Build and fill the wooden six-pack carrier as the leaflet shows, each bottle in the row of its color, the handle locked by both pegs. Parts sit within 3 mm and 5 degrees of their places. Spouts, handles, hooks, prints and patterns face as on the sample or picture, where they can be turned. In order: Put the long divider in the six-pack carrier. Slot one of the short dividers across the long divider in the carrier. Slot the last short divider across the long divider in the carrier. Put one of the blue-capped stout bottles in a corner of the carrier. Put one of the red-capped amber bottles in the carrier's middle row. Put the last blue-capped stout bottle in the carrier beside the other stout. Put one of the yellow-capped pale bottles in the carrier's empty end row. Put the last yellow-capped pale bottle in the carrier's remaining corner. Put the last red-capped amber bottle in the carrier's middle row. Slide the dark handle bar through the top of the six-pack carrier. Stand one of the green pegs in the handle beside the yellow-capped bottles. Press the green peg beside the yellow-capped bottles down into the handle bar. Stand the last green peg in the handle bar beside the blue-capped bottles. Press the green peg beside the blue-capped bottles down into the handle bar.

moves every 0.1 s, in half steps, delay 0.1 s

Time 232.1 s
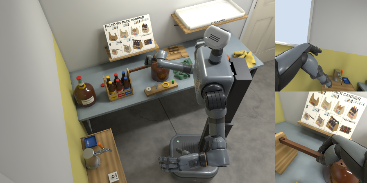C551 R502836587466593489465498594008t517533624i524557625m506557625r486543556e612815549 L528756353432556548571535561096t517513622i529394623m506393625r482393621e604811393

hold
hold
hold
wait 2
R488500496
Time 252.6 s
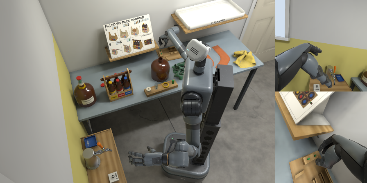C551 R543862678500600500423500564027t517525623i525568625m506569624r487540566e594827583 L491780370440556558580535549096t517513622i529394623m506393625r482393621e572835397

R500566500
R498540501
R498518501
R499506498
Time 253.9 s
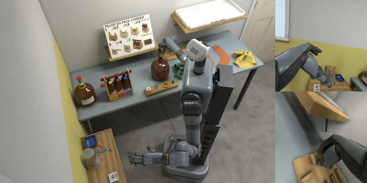C551 R540879678500600500423500564027t517525623i525568625m506569624r487540566e591828582 L491780370440556558580534549096t517513622i529394623m506393625r482393621e572835397

R500512500
hold
hold
Rt500502500i500496500m500497500
Rt500504500i499494500m500495500
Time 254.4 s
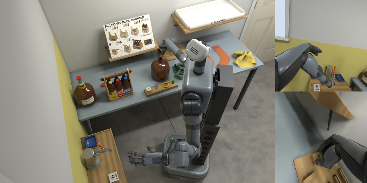C551 R540882678500600500423500564027t517525623i525568625m506568624r487540566e590828581 L491780370440556558580534549096t517513622i529394623m506393625r482393621e572835397

Rt500504500i499494500m500495500
Rt500504500i499494500m500495500
Rt500503500i499494500m500495500
Rt500503500i499494499m500495500
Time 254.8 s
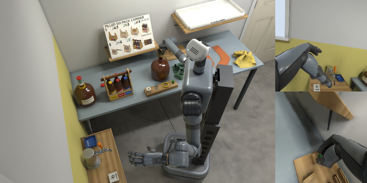C551 R540882678500600500423500564016t517529623i525561625m506563625r487540566e590828581 L491780370440556558580535549096t517513622i529394623m506393625r482393621e572835397

Rt500504500i499493499m500495500
Rt500504500i499494500m500495500
Rt500504500m500495500
Rt500504500m500500499
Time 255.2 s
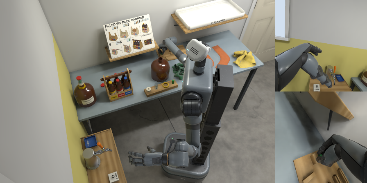C551 R540882678500600500423500564004t517534623i524553625m506557625r487540566e590828581 L491780370440556558580535549096t517513622i529394623m506393625r482393621e572835397

Rt500502499i500498499m500498499
Rt501506498i500495498m500496498r500500499
Rt501510496i499494497m500493497r500500497
Rt501508498i500495498m500495498
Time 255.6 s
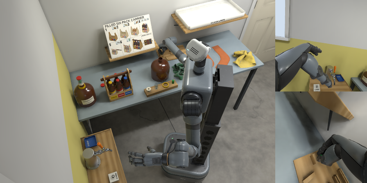C551 R540882678500600500423500564002t517535623i524552625m506556625r487540566e590828581 L491780370440556558580534549096t517513622i529394623m506393625r482393621e572835397

Rm500495498r500500497
Rr500500497
Rm500494498r500500497
Rr500500497
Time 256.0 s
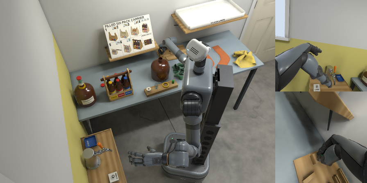C551 R540882678500600500423500564000t517536623i524551624m506556625r487541562e590828581 L491780370440556558580534549096t517513622i529394623m506393625r482393621e572835397

hold
R500498500m500494497r500501497
R502488499
R502474499
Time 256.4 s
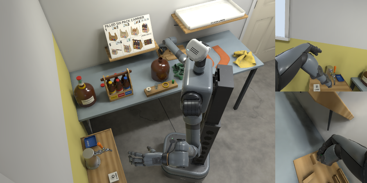C551 R540882678500600500423500564000t517536623i524551624m506555625r487541558e591828581 L491780370440556558580534549096t517513622i529394623m506393625r482393621e572835397

R500458500t500508497r500501499
R500442500
R500422500
R500406500
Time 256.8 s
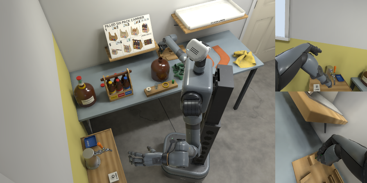C551 R540871678500600500424500564000t517536623i524551624m506555625r487542557e593828582 L491780370440556558580535549096t517513622i529394623m506393625r482393621e572835397

R500396500t500509497
R502392499t500510497i500496499m500493497
R499390498t500511496i500495498
R499390498
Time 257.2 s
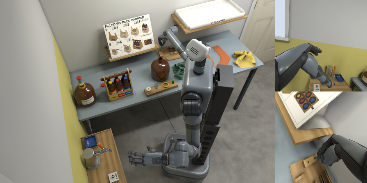C551 R540852678500600500424500564000t517536623i524551624m506555625r486542557e594825585 L491780370440556558580535549096t517513622i529394623m506393625r482393621e572835397

R495392493
R490394484t501511497i500496499m500492496
R481400469
R470412451e481490511
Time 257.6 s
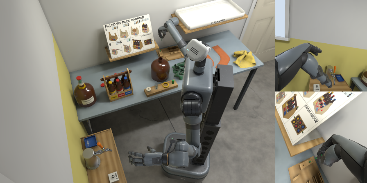C551 R538826676500600500424500565000t517537623i524550624m506555625r487542557e593819592 L491780370440556558580535549096t517513622i529394623m506393625r482393621e572835397

R457434432
R449458420498498501500
R444480411
R443492408
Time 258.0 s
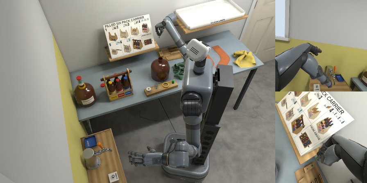C551 R530813663500600500423500564000t517537623i524550624m506555625r486542557e590820591 L491780370440556558580535549096t517513622i529394623m506393625r482393621e572835398

R444500407
R443502408
R443504408
R441504408
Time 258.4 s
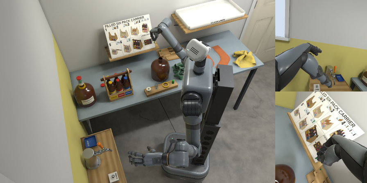C551 R517813640500600500423500564000t517537623i524550624m506555625r486542557e586826585 L491780370440556558580534549096t517513622i529394623m506393625r482393621e572835397

R441502408
R441502408
R439502411
R436502412
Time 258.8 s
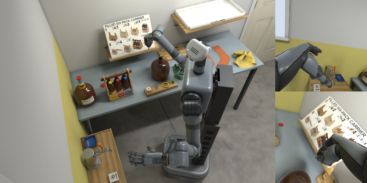C551 R504813620500600500423500564000t517537623i524550624m506555625r486542557e580828581 L491780370440556558580535549096t517513622i529394623m506393625r482393621e572835397

R431502416
R428502419
R423502423
R419502426
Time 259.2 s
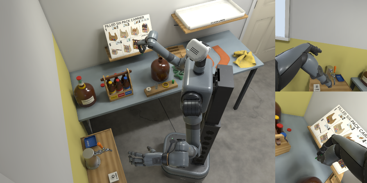C551 R491813604500600500423500564000t517537623i524550624m506555625r486542557e573828580 L491780370440556558580535549096t517513622i529394623m506393625r482393621e572835397

R415502432
R413502437498498501500
R409502440
R408502443
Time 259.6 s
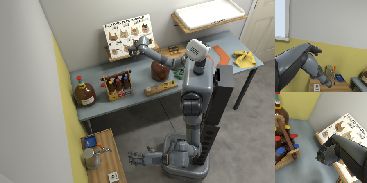C551 R473814589500600500423500564000t517537623i524550624m506555625r486542557e559826577 L491780370440556558580535549096t517513622i529394623m506393625r482393621e572835397

R407502445
R406502444
R404502444
R405502446
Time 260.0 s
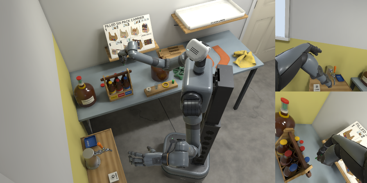C551 R450814575501600500423500563000t517537623i524550624m506555625r486542557e540818570 L491780370440556558580535549096t517513622i529394623m506393625r482393621e572835398

R405502446
R407502445i500497498m500491495
R407504445
R407508445498498501500
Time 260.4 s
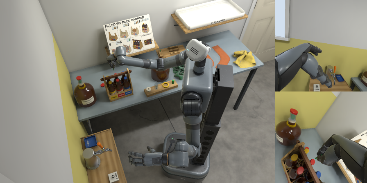C551 R430815563501600500423500563000t517537623i524550624m506555625r486542557e526808561 L491780370440556558580535549096t517513622i529394623m506393625r482393621e572835398

R415516449
R428522457
R455526473
R480526490
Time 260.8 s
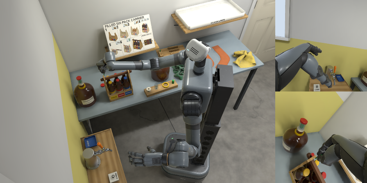C551 R413818553501600500422501563000t517537623i524550624m506555625r486542557e517797551 L491780370440556558580534549096t517513622i529394623m506393625r482393621e572835398

R496518499
R501508502
hold
hold
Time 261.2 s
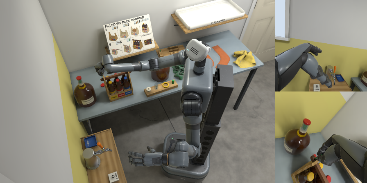C551 R412821552500600500422500563000t517537623i524550624m506555625r486542557e517798551 L491780370440556558580535549096t517513622i529394623m506393625r482393621e572835397

hold
R502502499503500503500
R504506501506500504500
R504508501508500504500
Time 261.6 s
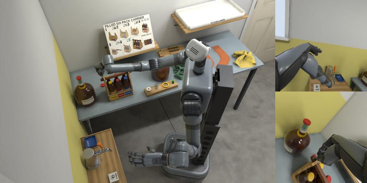C551 R412822552499600501422498563000t517537623i524550624m506555625r486542557e518799551 L491780370440556558580534549096t517513622i529394623m506393625r482393621e572835397

R504510499506500504500
R502510499503500503500
R501508502503500501500t500511496i500497499
R499508504503500501500
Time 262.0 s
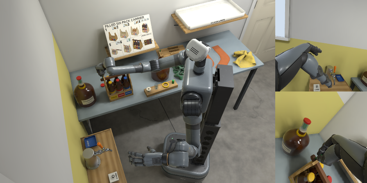C551 R412824552496600505422494563000t517537623i524550624m506555625r486542557e519801551 L491780370440556558580534549096t517513622i529394623m506393625r482393621e572835397

R501508504503500503500
R501508502
R500510500
R500510500
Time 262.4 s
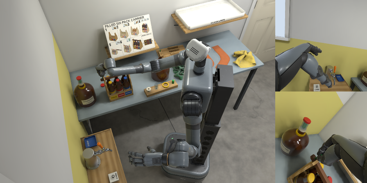C551 R413825553495600507422492562000t517537623i524550624m506555625r486542557e520803552 L492780370440556558580535549096t517513622i529394623m506393625r482393621e572835397

hold
hold
hold
hold
R498510501t500512496m500490494
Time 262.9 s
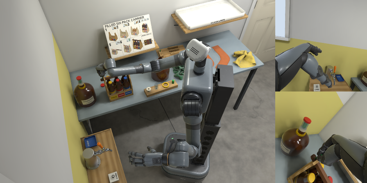C551 R413825552495600507422491562000t517537623i524550624m506555625r486542557e520803552 L492780370440556558580535549096t517513622i529394623m506393625r482393621e572835398

R497514499m500489494
R497516499t500513495
R498518501
hold
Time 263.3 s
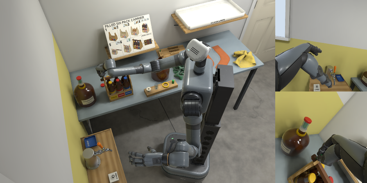C551 R412826552494600507422491562000t517537623i524550624m506555624r486542557e520803551 L492780370440556558580535549096t517513622i529394623m506393625r482393621e572835398

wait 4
Rt500506499i500498500m500495498
Rt500499500i500499500m500499500
Ri500501500m500501500
Rt500499500i500502500m500502500
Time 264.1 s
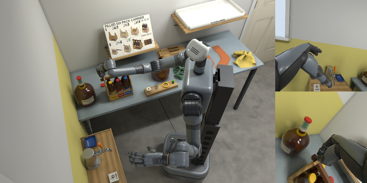C551 R412827552494600507422491562001t517536623i524550624m506556625r486542557e520803551 L492780370440556558580535549096t517513622i529394623m506393625r482393621e572835398

Rt500499500i500503500
Rt500498500i500504500m500502500
Rt500490500i501516501m500509500r500499504
Rt500485500i502517500m500512499r500499505
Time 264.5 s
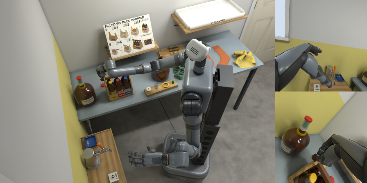C551 R412828552495600507422492562005t517535622i524554624m506559625r487542557e520803551 L492780370440556558580535549096t517513622i529394623m506393625r482393621e572835397

Rt500483501m500509500r500499505
Rt499486501i500504500m500503500r500499505
Rt500499501r500499505
Rt500506500m500499500
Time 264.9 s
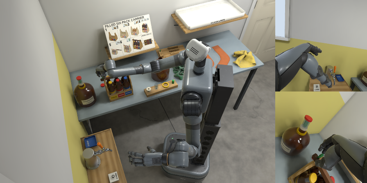C551 R412828552495600507422492562034t517519623i526569624m506569624r487541563e520803551 L491780370440556558580534549096t517513622i529394623m506393625r482393621e572835397

Rt500507500i500499500
hold
hold
R500490500
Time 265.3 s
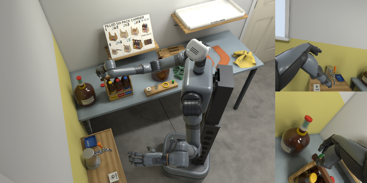C551 R412828552495600507422492562027t517525623i525568625m506568624r487540566e520803551 L491780370440556558580534549096t517513622i529394623m506393625r482393621e572835397

R502480499
R502470499e494488508
R501468497
R505476490497500497500
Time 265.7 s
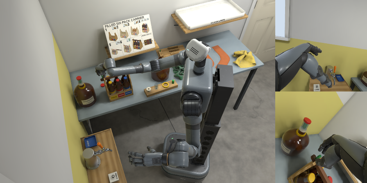C551 R412822552495600507422492562027t517525623i525568625m506568624r487540566e519801552 L491780370440556558580534549096t517513622i529394623m506393625r482393621e572835397

R512490481491500493500
R512498479491500493500
R511504483494500494500e499498503
R506508492e501498510
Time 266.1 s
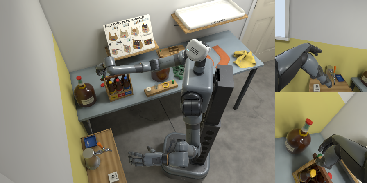C551 R415821548499600502422498563027t517525623i525568625m506568624r487540566e519801551 L491780370440556558580534549096t517513622i529394623m506393625r482393621e572835397

R502510499e501498510
R498514501e502500506
R496516501
R496520501m500501501
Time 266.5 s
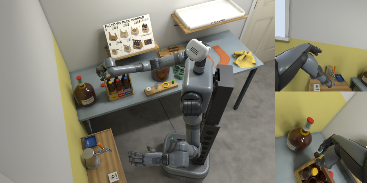C551 R415823548500600501422499563026t517525623i525568625m506566623r487540566e519800553 L492780370440556558580535549096t517513622i529394623m506393625r482393621e572835397

R498524501m500502502
R498528501497500499500m500504503
R499532503
R499536504m500507504
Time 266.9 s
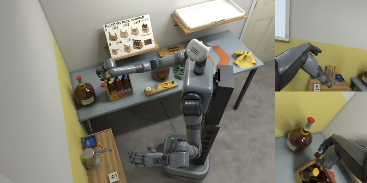C551 R414825548499600501422498563024t517525623i525568625m506563621r487540566e519801553 L492780370440556558580535549096t517513622i529394623m506393625r482393621e572835397

R501540502m500509505
R501544502m500511506
R499546503m500512507
Rm500513507
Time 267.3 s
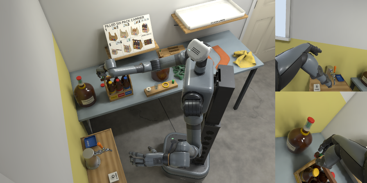C551 R415825548497600502422496563024t517525623i525568625m506563621r487540566e520801553 L493780370440555558580535549096t517513622i529394623m506393625r482393621e572835398

Rm500514508
Rm500515508
Rm500516509
Rm500517509
Rm500516506
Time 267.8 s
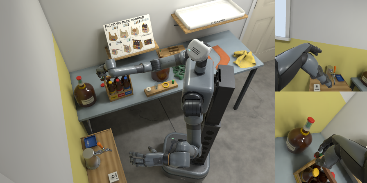C551 R415826547498600502422497563025t517525623i525568625m506566624r487540566e520802553 L493780370440555558580535549096t517513622i529394623m506393625r482393621e572835398

hold
hold
R498518505
R496508506
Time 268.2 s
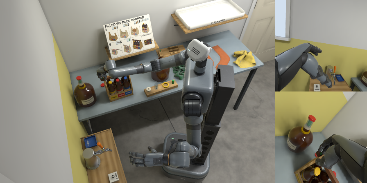C551 R415828547498600502422498563026t517525623i525568625m506568626r487540566e520802553 L493780369440555558580535549096t517513622i529394623m506393625r482393621e572835397

R496492506m500514503
R496476506
R498472505m500505500
R502474499m500491496
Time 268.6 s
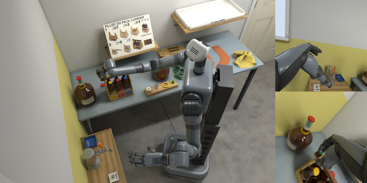C551 R415825548500600501422500563032t517525623i525568625m506580629r487540566e519801553 L491780370440556558580534549096t517513622i529394623m506393625r482393621e572835397

R504484499m500488496
Rm500491497
R498500501
hold
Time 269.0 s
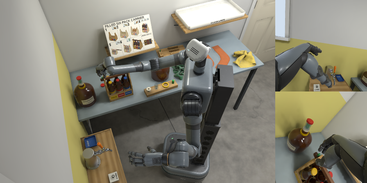C551 R415821548500600500422500563027t517525623i525568625m506570625r487540566e519800553 L492780370440556558580535549096t517513622i529394623m506393625r482393621e572835397

hold
R502500499
hold
hold
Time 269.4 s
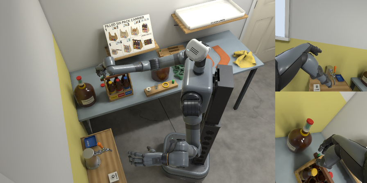C551 R415822548500600500422500563027t517525623i525568625m506568625r487540566e518800553 L491780370440556558580534549096t517513622i529394623m506393625r482393621e572835397

R500510500
R498520501
R499524503
R500520500
